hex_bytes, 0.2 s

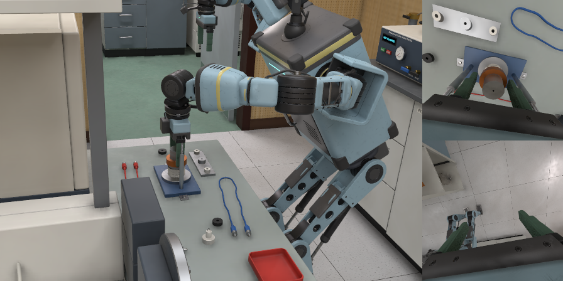R -5 501 2011, 0 100 0, -30 0 95, 110. L -69 636 1279, 0 100 0, 27 0 -96, 66. Base. Camera 716, 2 42 91, 100 -4 0

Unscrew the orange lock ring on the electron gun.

8008008008008008000008008008008067FBD6A66F800800800
